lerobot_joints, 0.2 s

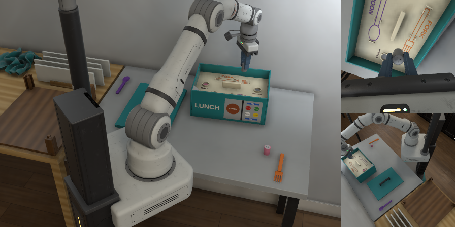R joints -22 49 69 1 63 -142, 677 257 205, -1 1 -100, 28 96 0, 22. Torso joints 562. Base. Camera -426 -898 1177, 42 67 -62, 84 -54 -1
{"j1.pos": -22.4, "j2.pos": 48.6, "j3.pos": 69.2, "j4.pos": 0.6, "j5.pos": 62.6, "j6.pos": -141.5, "grip.pos": 20, "t1.pos": 562.2, "forward.pos": 0.0, "left.pos": 0.0, "turn_left.pos": 0.0}

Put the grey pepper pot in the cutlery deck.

{"j1.pos": -18.0, "j2.pos": 50.4, "j3.pos": 68.6, "j4.pos": 0.0, "j5.pos": 61.4, "j6.pos": -146.2, "grip.pos": 11, "t1.pos": 562.2, "forward.pos": 0.2, "left.pos": 0.0, "turn_left.pos": 0.0}
